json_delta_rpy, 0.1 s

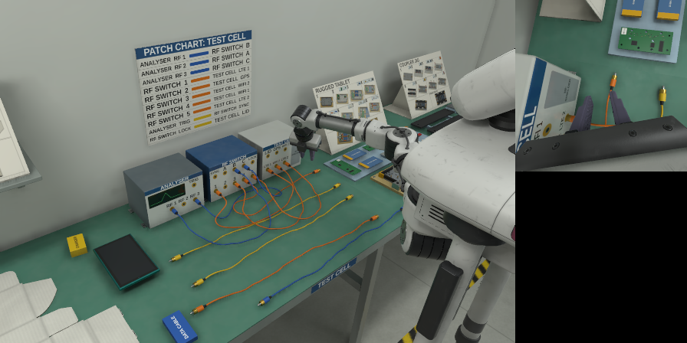R 888 -273 889, 16 -39 -91, -92 -39 0, 31. Base. Camera -65 755 1666, 66 -54 -52, -62 -78 2

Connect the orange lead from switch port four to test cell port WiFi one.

{"arm": {"position": {"x": -1.7, "y": -3.0, "z": -3.6}, "rotation": {"roll": -0.2, "pitch": -0.1, "yaw": -4.0}}}
